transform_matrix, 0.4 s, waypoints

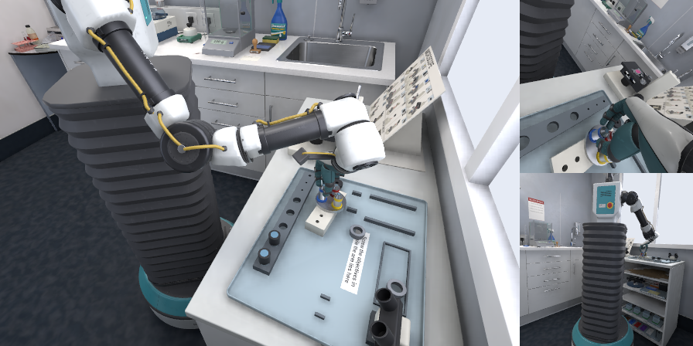R 455 -333 906, 0 0 -100, 11 99 0, 23, tips 15 28 124, 24 66 125, 6 66 125, -9 41 66, -22 39 59. Base. Camera 224 -801 1382, 11 76 -65, 99 -16 -3
matrix: -0.994 0.112 0.003 0.455 0.112 0.994 0.003 -0.333 -0.003 0.004 -1.000 0.906; gripper: 0.023; thumb: 0.015 0.028 0.124; index: 0.024 0.066 0.125; middle: 0.006 0.066 0.125; ring: -0.009 0.041 0.066; little: -0.022 0.039 0.059
base: 0.000 0.000 0.000

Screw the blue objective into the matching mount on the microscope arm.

matrix: -0.993 0.115 0.003 0.456 0.115 0.993 0.004 -0.333 -0.003 0.004 -1.000 0.906; gripper: 0.014; thumb: 0.015 0.029 0.124; index: 0.024 0.058 0.125; middle: 0.006 0.056 0.125; little: -0.021 0.039 0.060
